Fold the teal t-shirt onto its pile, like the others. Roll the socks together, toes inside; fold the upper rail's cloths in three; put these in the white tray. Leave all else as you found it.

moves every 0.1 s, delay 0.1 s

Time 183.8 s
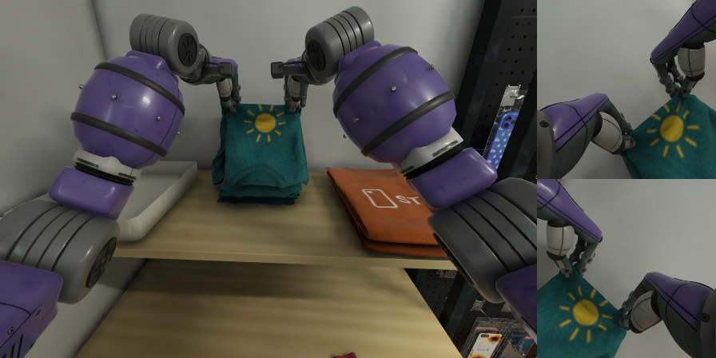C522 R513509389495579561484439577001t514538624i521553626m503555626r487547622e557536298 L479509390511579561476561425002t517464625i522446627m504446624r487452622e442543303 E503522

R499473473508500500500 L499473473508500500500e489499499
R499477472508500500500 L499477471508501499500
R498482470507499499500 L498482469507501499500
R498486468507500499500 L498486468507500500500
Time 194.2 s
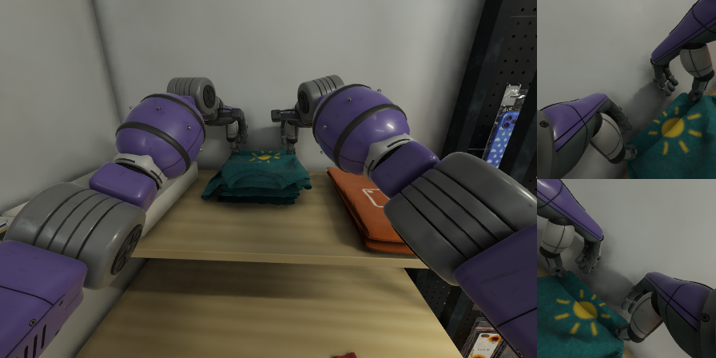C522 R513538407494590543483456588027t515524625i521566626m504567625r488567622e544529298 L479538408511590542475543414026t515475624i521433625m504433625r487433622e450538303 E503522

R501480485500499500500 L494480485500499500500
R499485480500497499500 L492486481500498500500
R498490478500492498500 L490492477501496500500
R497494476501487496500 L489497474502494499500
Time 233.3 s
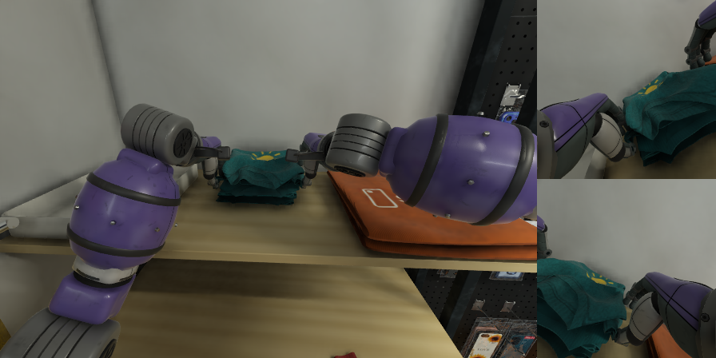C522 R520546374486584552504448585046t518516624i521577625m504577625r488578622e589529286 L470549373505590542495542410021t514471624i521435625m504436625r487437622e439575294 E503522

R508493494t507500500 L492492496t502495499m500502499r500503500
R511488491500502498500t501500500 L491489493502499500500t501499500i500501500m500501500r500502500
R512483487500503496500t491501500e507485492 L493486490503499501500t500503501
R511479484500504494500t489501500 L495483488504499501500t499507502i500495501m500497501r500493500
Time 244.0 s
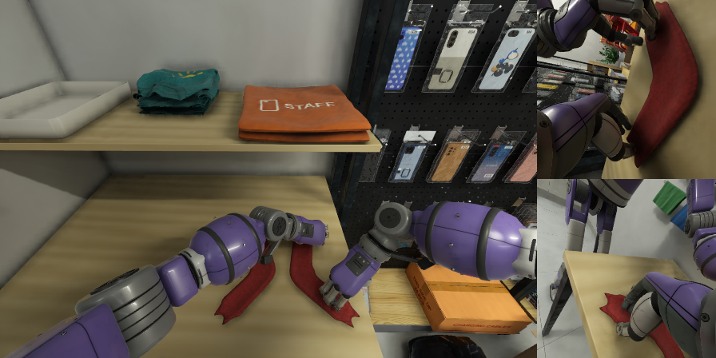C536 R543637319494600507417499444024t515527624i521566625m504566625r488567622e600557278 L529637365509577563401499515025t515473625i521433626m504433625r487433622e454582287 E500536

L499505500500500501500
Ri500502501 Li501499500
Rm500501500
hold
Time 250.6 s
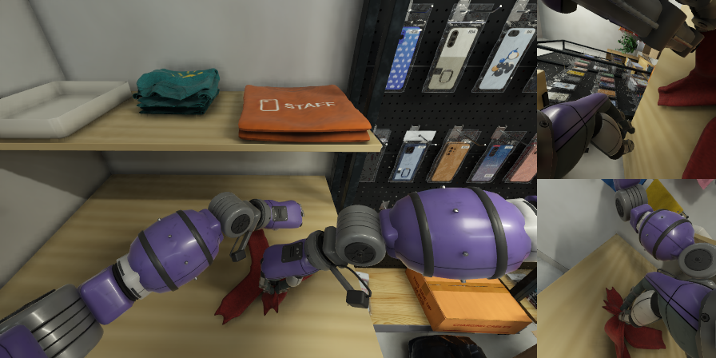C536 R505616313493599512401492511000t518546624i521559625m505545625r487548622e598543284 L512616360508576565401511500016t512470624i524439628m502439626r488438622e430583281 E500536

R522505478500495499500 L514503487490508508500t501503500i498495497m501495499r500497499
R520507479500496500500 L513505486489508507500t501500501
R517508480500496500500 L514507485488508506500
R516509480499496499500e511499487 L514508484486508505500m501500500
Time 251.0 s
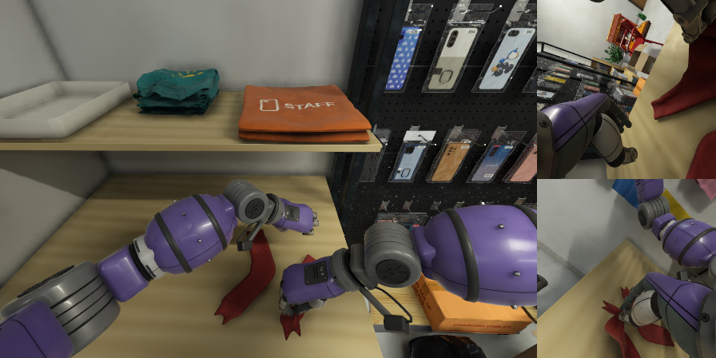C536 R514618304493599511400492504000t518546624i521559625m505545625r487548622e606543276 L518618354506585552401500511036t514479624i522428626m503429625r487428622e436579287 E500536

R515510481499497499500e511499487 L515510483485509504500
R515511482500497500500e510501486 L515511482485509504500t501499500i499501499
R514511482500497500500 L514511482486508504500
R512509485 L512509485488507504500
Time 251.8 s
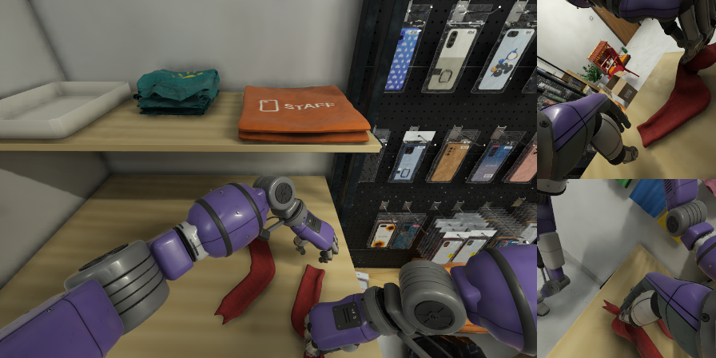C536 R525626291493599510400493497000t518546624i521559625m505545625r487548622e613544267 L528626341504598520405497532034t515478624i521429625m504429625r488428622e452574292 E500536

hold
hold
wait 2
L501503498498500501500t500498500i500502500m500503500r500503500
L503507495497500501500t501497500i500501500m500501500
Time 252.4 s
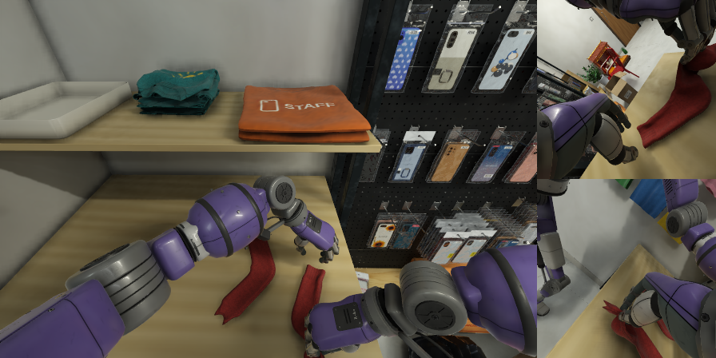C536 R525626291493599510400493496000t518546624i521559625m505545625r487548622e613545267 L528626341504598520405497532034t515478624i521429625m504429625r488428622e452574292 E500536

L505512492495501501500t501487498i500507499m500503499
L506516490494502500500t500499500i500501500m500501500
L507517489494502500500t501491498i500506499m500504499
L506516490494502501500t499505501i500498501m500500501
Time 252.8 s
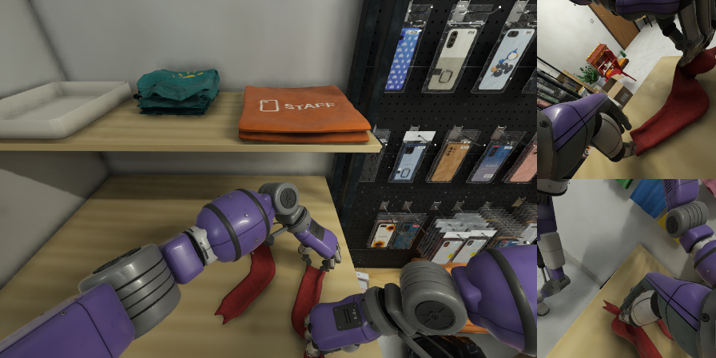C536 R525626291493599510400493496000t518546624i521559625m505545625r487548622e613544267 L530631338503599512406499533024t515471624i521433625m504431625r488431621e456575291 E500536

L504513493496501501500
L503510496
L501509497i500499500
L501508498
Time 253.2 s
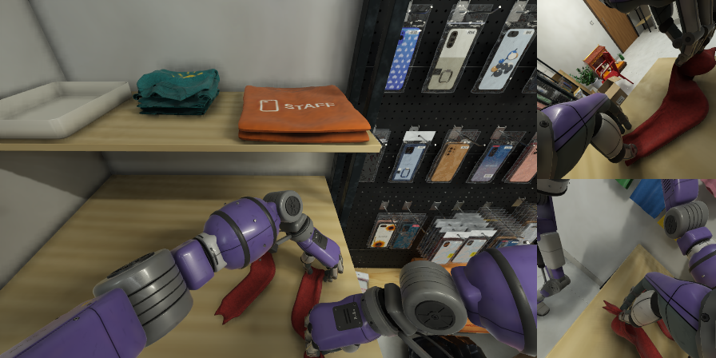C536 R525626291493599510400493496000t518546624i521559625m505545625r487548622e613544267 L531636335502600508406500535028t515474624i521432626m504432626r488431621e460576290 E500536

L501507499
L501505499
hold
Lt501499500
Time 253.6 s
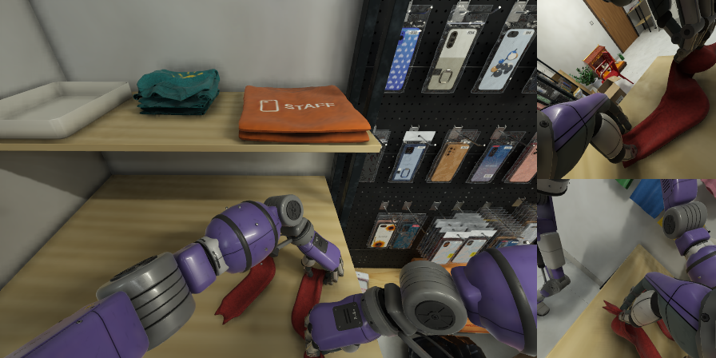C536 R525626291493599510400493496000t518546624i521559625m505545625r487548622e613545267 L532638334503600508406500535028t514475624i521433625m504432626r488431621e461577289 E500536

Lt501499500
hold
Lt501497500i500501501m500504500r500503500
Lt501495500i500504500m500506499r500505500
L499503500t500495500i500504500m500506500r500505500
Lt500495500i500506500m500505500r500505500
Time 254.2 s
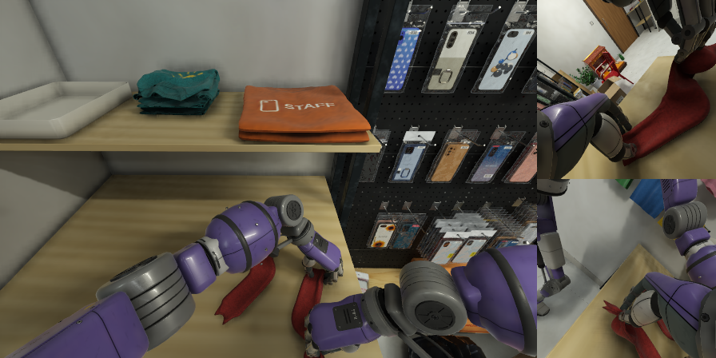C536 R525626291493599510400493496000t518546624i521559625m505545625r487548622e613545267 L532638334503600508406500535022t515472624i521434625m504436625r488435622e461577289 E500536

Lt500496500m500505500r500505500
Lt500496500i500506500m500506500r500505500
Lt500496500i500508499m500505500r500505500
Lt500495500i500508499m500505500r500505500
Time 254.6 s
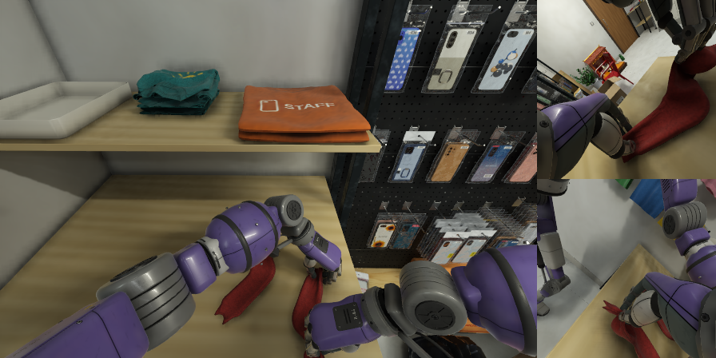C536 R525626291493599510400493496000t518546624i521559625m505545625r487548622e613545267 L532638334503600508406500535013t515467624i521437626m504443626r488441622e461577289 E500536

Lt500495500i500508499m500506500r500505500
Lt500495500i500507500m500506500r500505500
Lt500495500i500507500m500506500r500505500
Lt500495500i500508499m500505500r500505500
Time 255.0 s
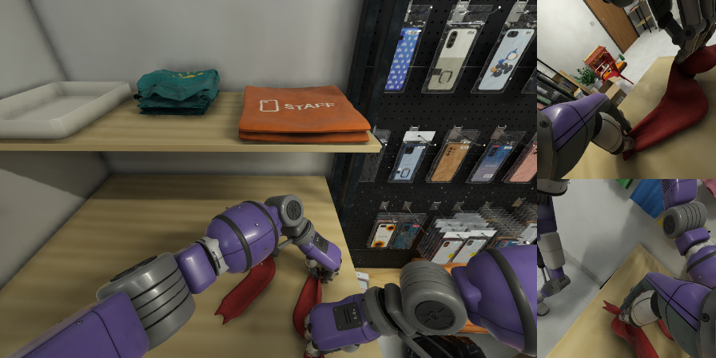C536 R525626291493599510400493496000t518546624i521559625m505545625r487548622e613545267 L532638334503600508406500535001t515462625i521444627m504449626r487447622e461577289 E500536

Lt500493499i500509497m500504499r500505500
Lt500492499
Lt501486495i499510496m501506497
Lt503474489i498516493m501509495
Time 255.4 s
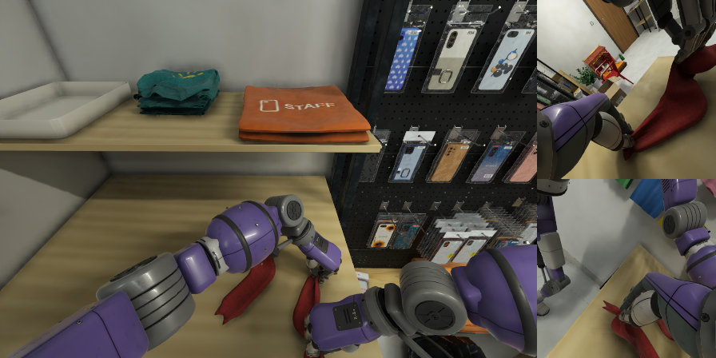C536 R525626291493599510400493496000t518546624i521559625m505545625r487548622e613545267 L532638334503600508406500535000t515462626i522449626m503451627r487452622e461577289 E500536

Lt504465482i497522490m502512493
hold
Lt505465483
Lm503509495
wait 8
R500498502 L498498502501499500500
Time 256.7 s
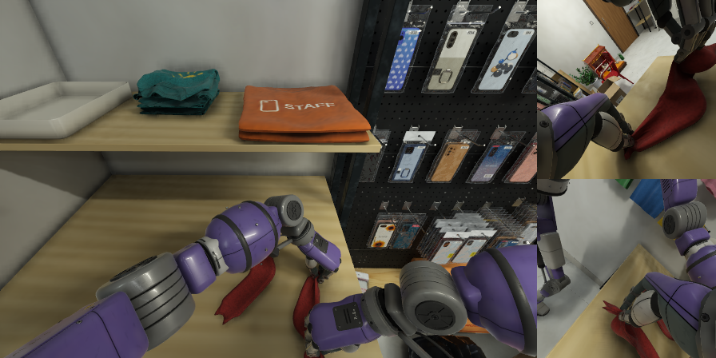C536 R525626291493599510400493496000t518546624i521559625m505545625r487548622e613544267 L532638334503600508406500535000t514461625i522449626m502453625r487453622e461577289 E500536

R498497503 L496493503503498500500e486500503
R497494504 L495485504505496499500e479499504
R495492504 L495479505505495498500
R494491505 L494476506506494498500
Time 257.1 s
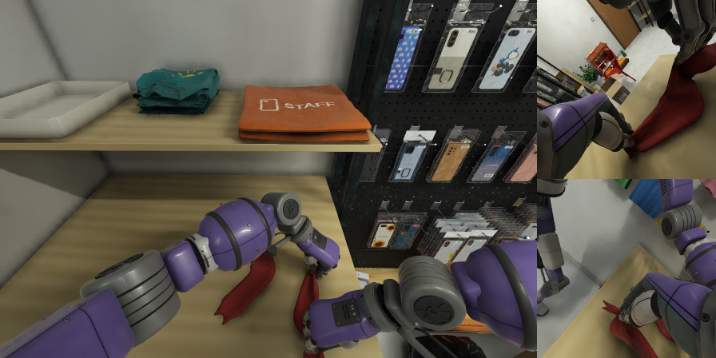C536 R524623292493599510400493496000t518546624i521559625m505545625r487548622e613544267 L530634335503599513405499531000t514461625i522449626m502453625r487453622e456577290 E500536

R493491506 L493477507507494498500
R492491507500502500500 L491478508509494498500
R491491508500503500500 L490479508511494497500
R489490509500504500500 L489481509513493497500
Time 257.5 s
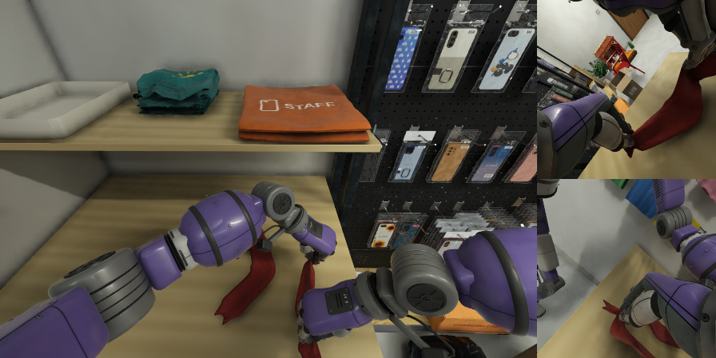C536 R520619295493599510400493498000t518546624i521559625m505545625r487548622e611542270 L527623340504596527402499521000t514461625i522449626m502453625r487453622e444576290 E500536

R489490509500504500500 L489483509513493497500
R491491507500503501500 L490486508511494497500
R493494506500502501500 L493489506508496497500
L497494503
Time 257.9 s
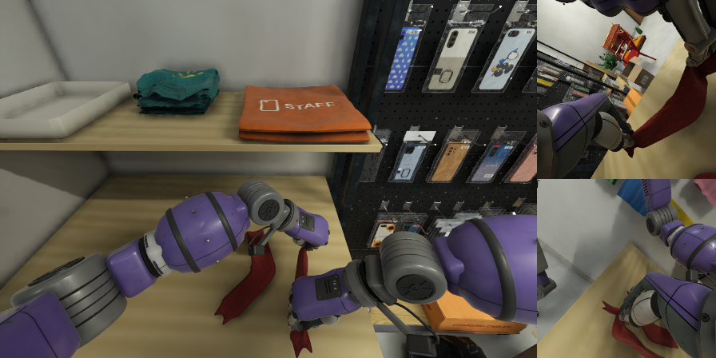C536 R517616298493599510400493503000t518546624i521559625m505545625r487548622e609542272 L523617343505591541401500513000t514461625i522449626m502453625r487453622e437577288 E500536

R499499501 L499498501
hold
hold
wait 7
R497500504501501500500 L497500505502499500500
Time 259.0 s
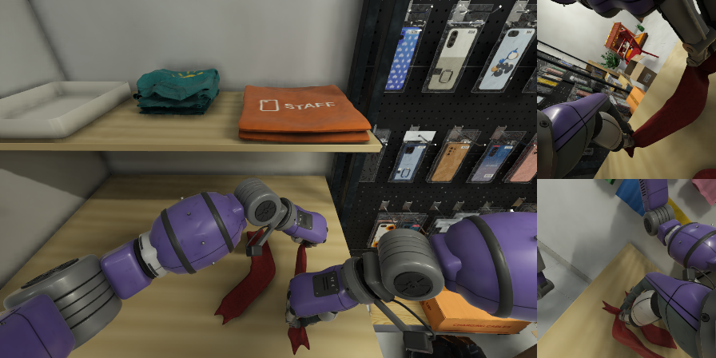C536 R516615299493599511400492503000t518546624i521559625m505545625r487548622e609542273 L523616344506590543401500512000t514461625i522449626m502453625r487453622e436577288 E500536

R493500509501502500500 L494500510503498499500
R488500515501503500500e489500513 L490501516505497497500
R485500519502504500500e487501515 L487501520506496497500
R483501520502505501500e486504514 L485502522506495497500
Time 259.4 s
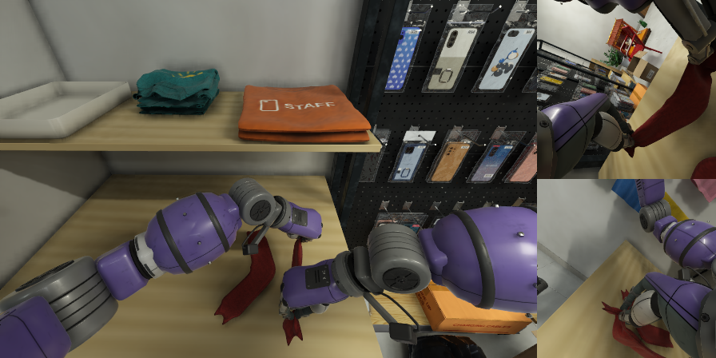C536 R513615303493599512400492506000t518546624i521560625m505545625r487548622e606542276 L520616349507588548400502509000t514461625i522449626m502453625r487453622e434577287 E500536

R484502519502505501500 L486502521506495496500
R484503518501505501500 L486504520504496497500
R484505516501504501500 L486506518501497498500
R484506515501504502500 L486506516499497498500
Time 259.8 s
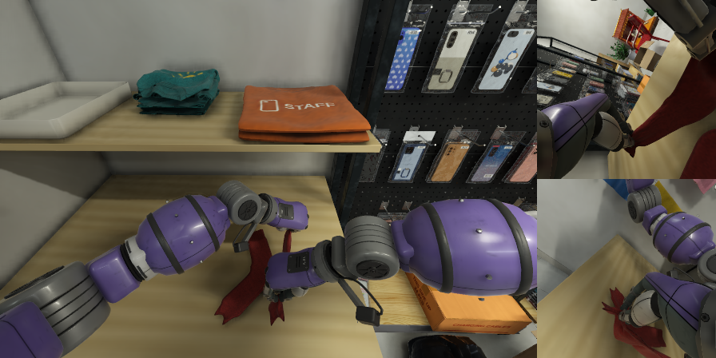C536 R506617311493599514401491513000t518546624i521560625m505545625r487548622e600544282 L514617357507584554400506503000t514461625i522449626m502454625r487453622e432578286 E500536

R485507513501504502500 L486507514498497498500
R484508510500505502500 L486508511497498499500
R484508507500505501500 L486507509496499499500
R485508505500505501500 L486507506495499499500
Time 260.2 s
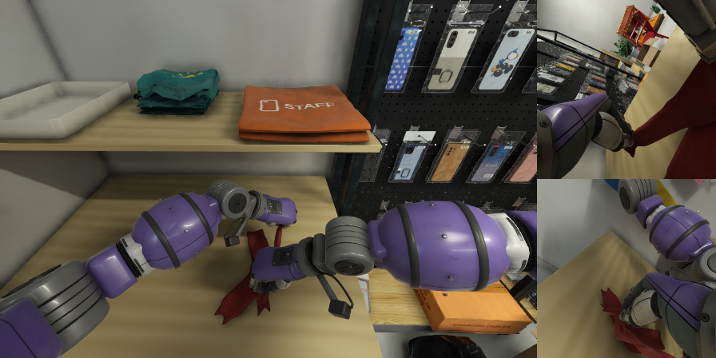C536 R499620316492598515403489519000t518546624i521560625m505545625r487548622e595549285 L508620363507586551400508500000t514461625i522449626m502454625r487453622e432578286 E500536

R485508504501505501500 L486508505495499500500
R485509503501505501500 L486508504495499500500
R485509503500505501500 L486508504495499500500
R486509502500505501500 L487509503495499500500
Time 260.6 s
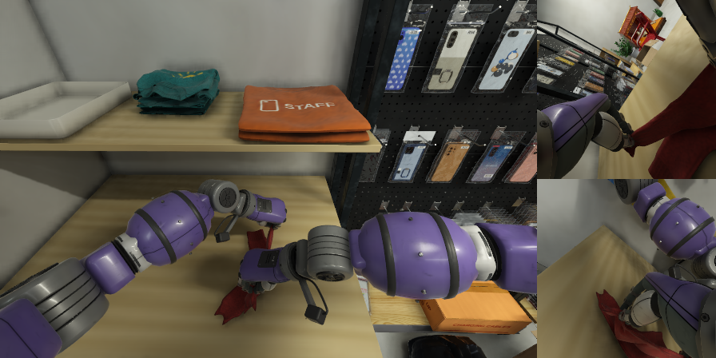C536 R492623318492598516404488526000t518546624i521560625m505545625r487548622e590556287 L502624365507589544400509498000t514461625i522449626m502454625r487453622e431577286 E500536

R487510502500505501500 L488509503496499500500
R488510502500505501500 L489508503496499500500
R488510502500504501500 L488509503495499500500
R489510502501504500500 L489509503495499500500
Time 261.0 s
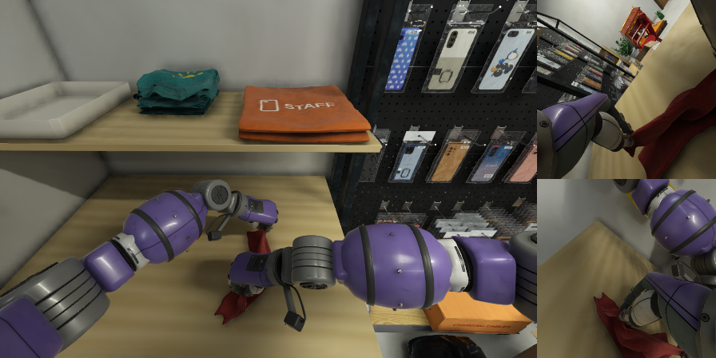C536 R487627319492598516407487533000t518546624i521560625m505545625r487548622e585563287 L497627366507592539400509496000t514461625i522449626m502454625r487453622e431577287 E500536

R489511501501505500500 L489510503495499500500
R490510502500505501500 L490509503496499499500
R490510501500505501500 L491509503497499499500
R491510501500505501500e490512499 L492509502497499500500
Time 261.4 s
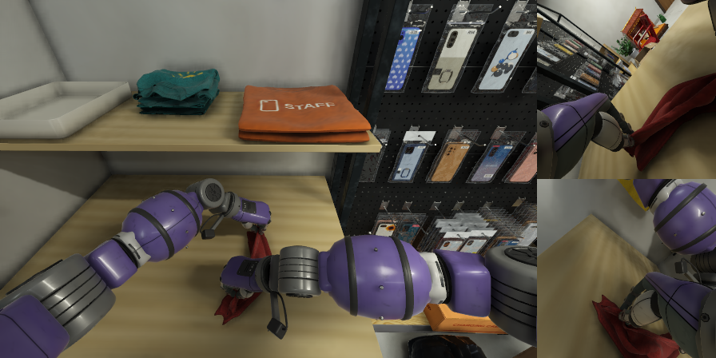C536 R483632320492598517409486539000t518546624i521560625m505545625r487548622e580569287 L492631367507594533401510494000t514461625i522449626m502454625r487453622e433577287 E500536

R491510501500505501500 L492509502497499500500
R493508502500504501500 L493507503497499500500
R495505501500503500500 L495505502
R498503500 L498503501499500500500
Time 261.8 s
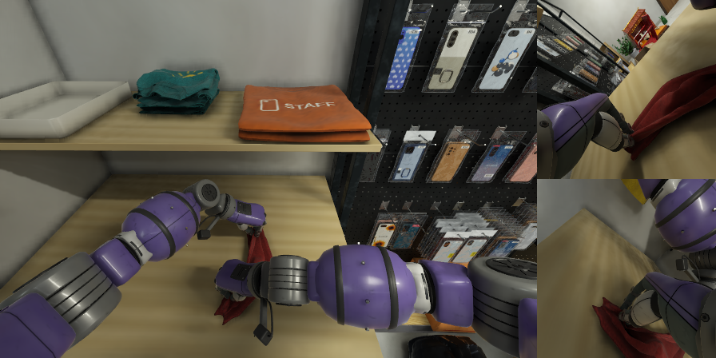C536 R479635320492598517412485545000t518546624i521560625m505545625r487548622e576574286 L489635367507596529401509492000t514461625i522449626m502454625r487453622e435576288 E500536

R499501500501501500500
hold
hold
R501500500 L501500498
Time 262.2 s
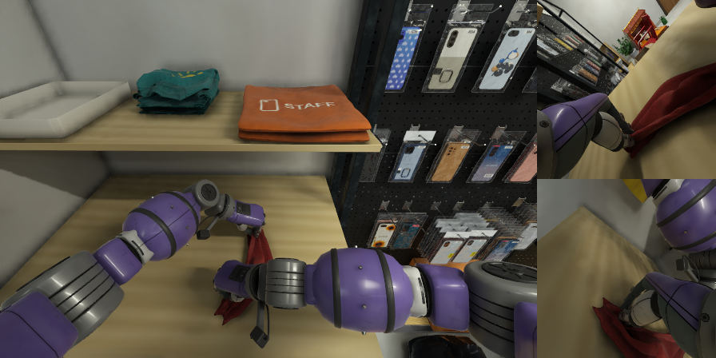C536 R479635320493598518412485546000t518546624i521560625m505545625r487548622e575575285 L489635367507596528401510492000t514461625i522449626m502454625r487453622e436576288 E500536

R502500500 L502500496
R502500500 L503501495
R502500501 L503501495
hold
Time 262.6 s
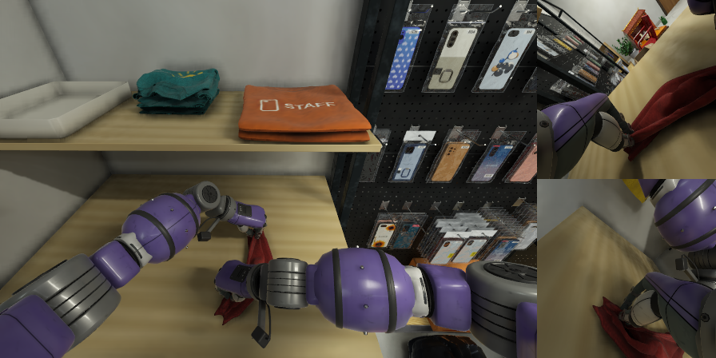C536 R479635320493598518412485546000t518546624i521560625m505545625r487548622e576575285 L490635366507596528401510492000t514461625i522449626m502454625r487453622e435577288 E500536

hold
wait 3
R499499500t501527485 L500499500i497521490
R499498501t500517491i499490496m500500498r500505500 L499498500t503477489i498512494m502503497r500496500
R499498501t498496498i499500499m499509499r500510500 L498497500t501497497i499496499m501489500r499488501
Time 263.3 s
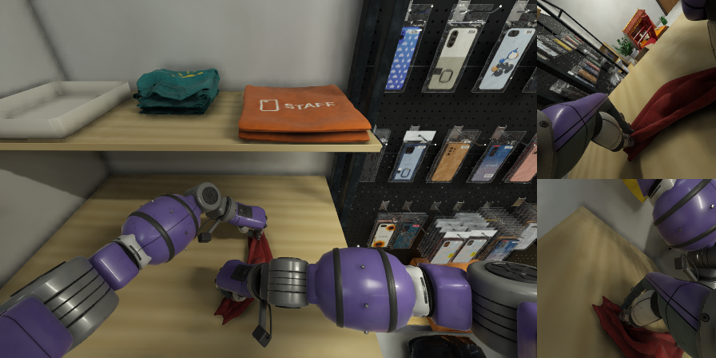C536 R479635321493598518412485546000t518546624i521560625m505545624r487549622e576575285 L490635365507596528401510492000t514461625i522448626m502453625r487453622e434577287 E500536

R499498501t497481501i500507501m499522502r500522502 Lt501513499i499486500m500480501r499482501
R499497501t497477502i500508501m499520502r500516500 L499498500t501516500i500484499m501484500r501487500
R499497502t497480502m500516501 L499497500t500516501i500486500m501487500r501493499
R499495501t499492500m500507500 L499495500t500507501i500495500m501495500r501494499
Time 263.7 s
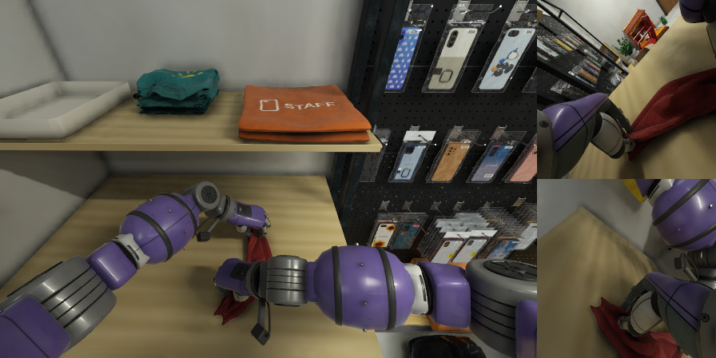C536 R479634321493598518412485546022t515528624i521567625m504564625r487568622e576574286 L489634365507596528401510492022t515472624i521434625m504435625r487436622e433577287 E500536

R499493500t500499500m500503500 L499493500t500501500
R500490499 L498490499t500499500r500497500e492494501
R501487498 L497487499
R503486498t500501500 L495486498500499500500
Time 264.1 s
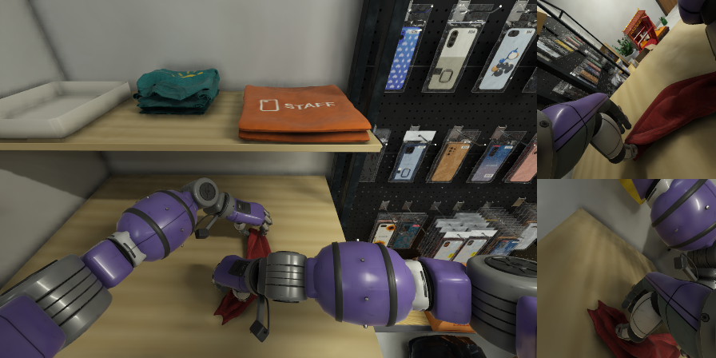C536 R479632321492598518412485546029t515524624i521569625m504569625r487569622e576573286 L489631365507596528401510492029t515475624i521431626m504431626r488431621e431576287 E500536

R506486497500501500500 L493487496500498499500
R515484495502504500500 L486488493501493499500
R525482492504508500500 L480488490502488498500
R531482491504509500500e528497486 L477489487502486497500
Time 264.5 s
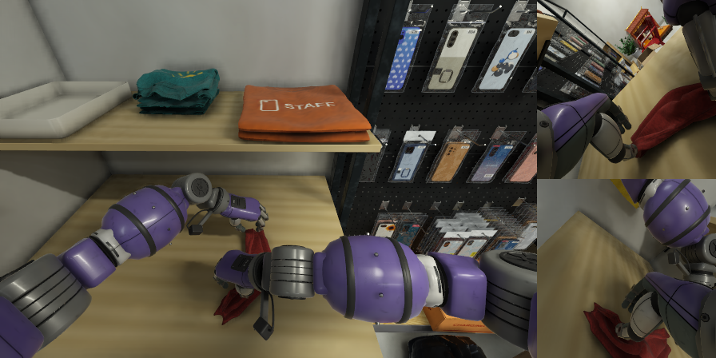C536 R482625320493598520414484548028t515525624i521569625m504569625r487569622e580571285 L485626364506595529401510488028t515475624i521432626m504431626r488431621e424575285 E500536

R532483491504509500500e528495485 L476488487502485496500
R534482492505509500500e528494483 L475489487502485496500
R533483491505509500500 L475489487503485497500
R533484490504509500500 L476491487502486497500
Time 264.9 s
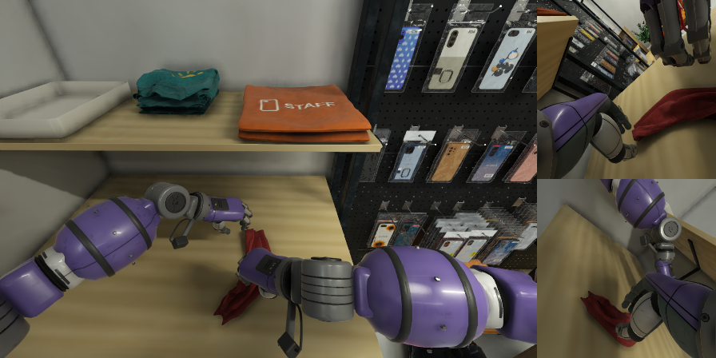C536 R496617316496596527421480558028t515525624i521569625m504569625r487569622e592569279 L475621359504594534407516467028t515475624i521432626m504431626r488431621e410576276 E500536

R532484491504509500500 L476490488502486497500
R526486493504507499500 L480492490501488497500
R518491495503505499500 L486494493501491498500
R510495498 L493497496
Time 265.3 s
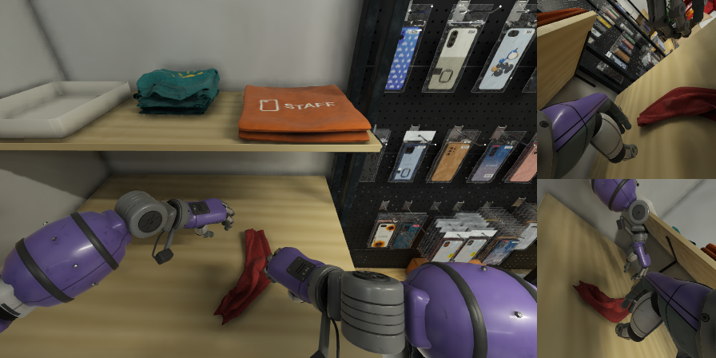C536 R508611313499594533428476565028t515525624i521569625m504569625r487569622e602567271 L466617354501593537416520451028t515475624i521432626m504431626r488431621e400576266 E500536

R504499500500501500500
R500500500 L500500500500500500500
hold
L500500499i500501500m500501500r500501500
R503502499500499501500 L500501492498499499500t500495499i500504499m500502499
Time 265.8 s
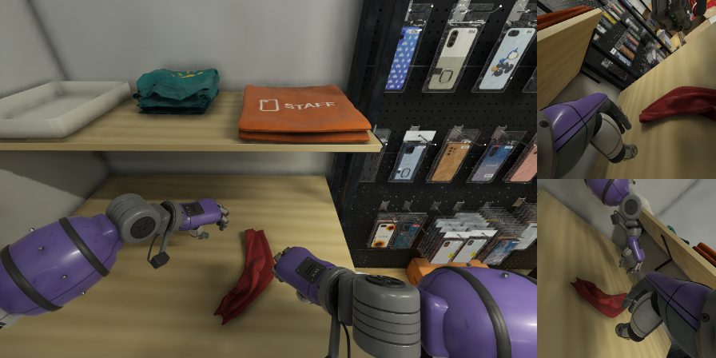C536 R511610312500594534430476567028t515525624i521569625m504569625r487569622e603567269 L464616352500593537418522447028t515475624i521432626m504431626r488431621e399576264 E500536

R506504499500498503500 L501503483496497498500t500498500i500501500m500502500
R510508498500496505500 L501504472494495497500t500496499i500503499m500501499
R513510497500495506500 L501505465493494497500t500501500i500499500m500500501
R515510497501495507500 L501505461492494496500m500499500
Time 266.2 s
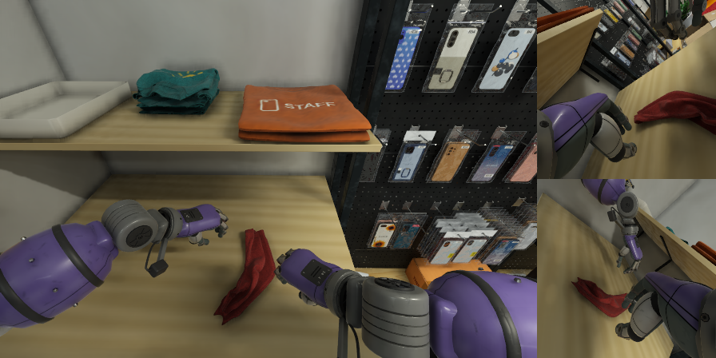C536 R513611312496594534429473565028t515525624i521569625m504569625r487569622e607566265 L464617346501594533421521443023t515472624i521434625m504433625r488432621e396576260 E500536

R514510497501495507500 L502506461492494496500t500502501m500500501
R514511497500495507500 L504508463492494496500
R515511497499495507500 L507510464491495497500
R516512497499494506500 L512512470492496498500m500500499
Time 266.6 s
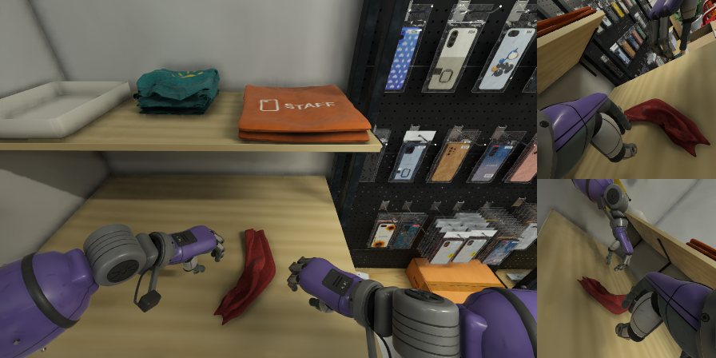C536 R519616311484593534427465559028t515525624i521569625m504569625r487569622e614563256 L465619329504597522427518434025t515473624i521433625m504433626r488432621e392577251 E500536

R516512497499494506500 L517515475492497499500
R515513497499494506500 L519518478492497499500
R514512498499495506500 L517518481493497499500
R510508498499496504500 L513519486495498500500
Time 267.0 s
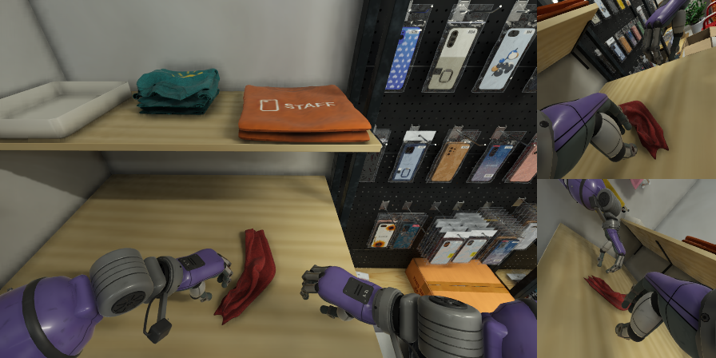C536 R525621309473591531426460553028t515525624i521569625m504569625r487569622e618560249 L471625317506599511431512428025t515473625i521433625m504433625r488432621e394581248 E500536

R506504498500498502500 L509520491497499500500
L504519496
R500501500 L501515500
L500512501
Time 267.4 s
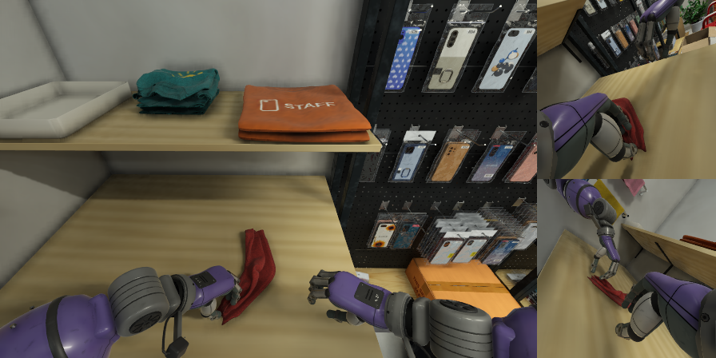C536 R528623308468590530426457551028t515525624i521569625m504569625r487569622e619560246 L476633313506600506433509426025t515473625i521433625m504433625r488432621e397586247 E500536

L500510501
L500508500
L500506500
hold
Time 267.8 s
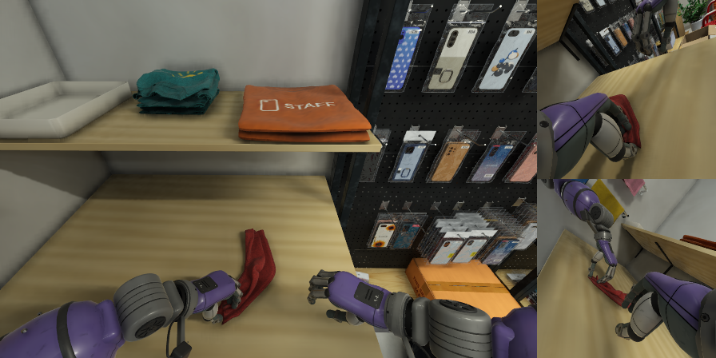C536 R528623309468590530426457551028t515525624i521569625m504569625r487569622e619560247 L476637313506600507433509426025t515473625i521433625m504434625r488432621e398587246 E500536

Lm500499501
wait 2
Lt500495500i500504501m500504501r500505500
Li500504500
Lt500494500i500505500m500505500r500505500
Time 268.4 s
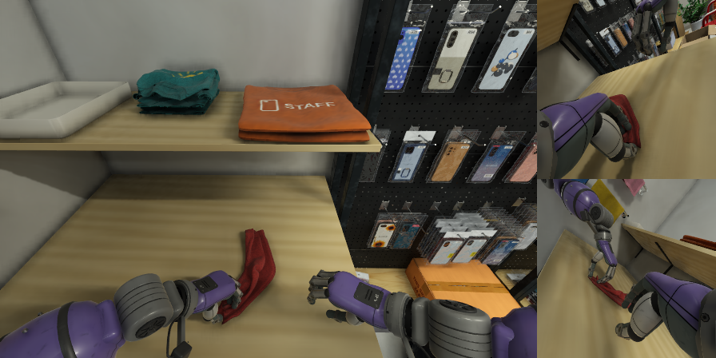C536 R528623309468590530426457551028t515525624i521569625m504569625r487569622e619560247 L476637313506600507433509426024t515473625i521434625m504434625r488433622e398587246 E500536

Lt500495500i500506500m500505500r500505500
Lt500495500m500505500r500505500
Lt500494500i500506500r500505500
Lt500494499i500507499m500504500r500505500
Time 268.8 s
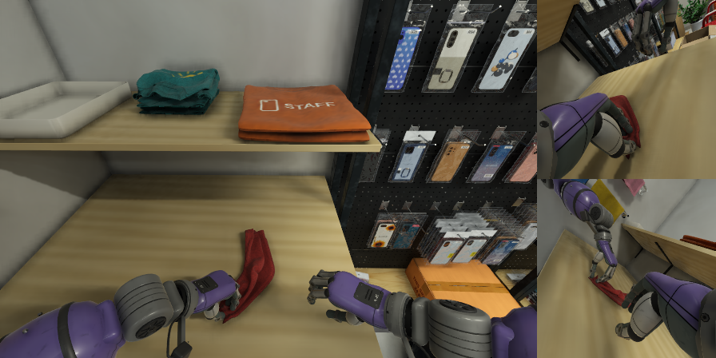C536 R528623309468590530426457551028t515525624i521569625m504569625r487569622e619560247 L476637314506600507433509426012t515467625i521440626m504440625r488440622e398588246 E500536

Lt500494499i500507499m500504500r500505500
Lt500495500i500507500m500504501r500505500
Lt500496500i500506500m500503501r500505500
Lt500495500i500507499m500499501r500505500
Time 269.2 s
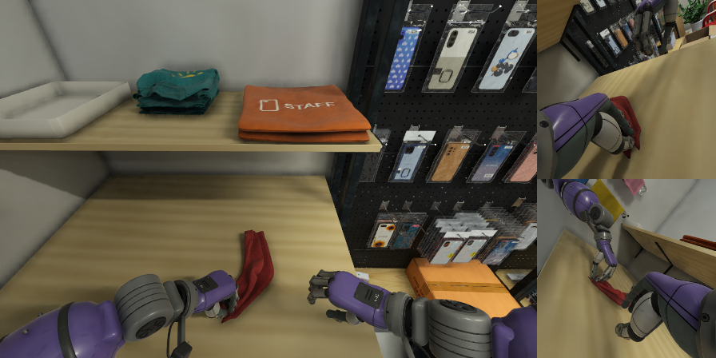C536 R528623309468590530426457551028t515525624i521569625m504569625r487569622e619560247 L476637314506600507433510426001t515461624i521446626m504445625r488446622e398588246 E500536

Lt500494500i500506498r500505500
Lt500494499
Lt501494499i500501500
Lt502487495i499507498m500503499
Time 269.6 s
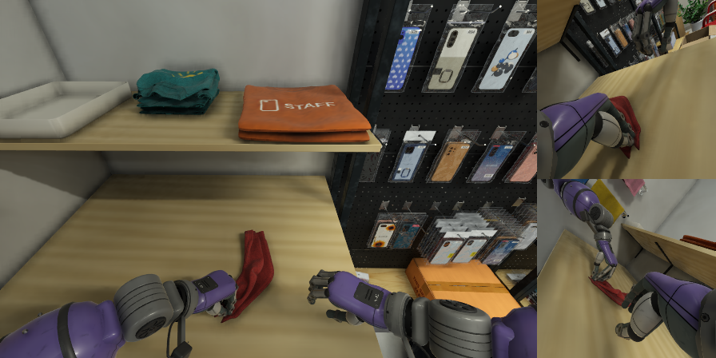C536 R528623309468590530426457551028t515525624i521569625m504569625r487569622e619560247 L476637314506600507433510426000t514459625i521451625m504444625r488452622e398588246 E500536

Lt504476489i498514494m500507497
Lt505468483i497519491m500509496
hold
hold
Lt506471485
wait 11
L499501499
L499498499e498496503
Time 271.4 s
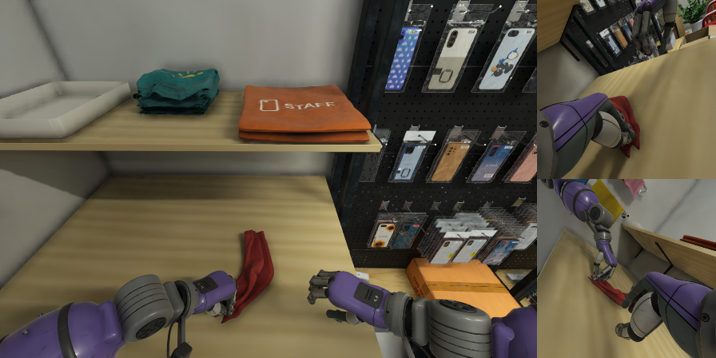C536 R528623309468590530426457551028t515525624i521569625m504569625r487569622e619560247 L476638313506600507433510426000t513455624i522453625m503444624r488453622e398588246 E500536

L500494500
L500489501m502510496
L502487503498500501500
L503486504496500503500
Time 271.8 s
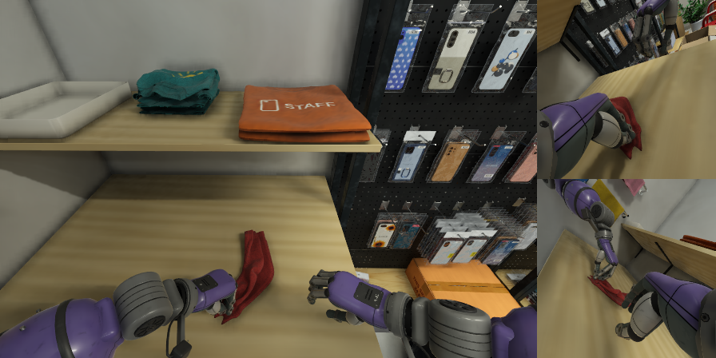C536 R528623309468590530426457551028t515525624i521569625m504569625r487569622e619560247 L476635313506600506433509426000t513454624i522453625m503444625r488453622e397586247 E500536

L504487505495500505500
L504488504494500506500
L504490503495500505500
L502493502496500504500
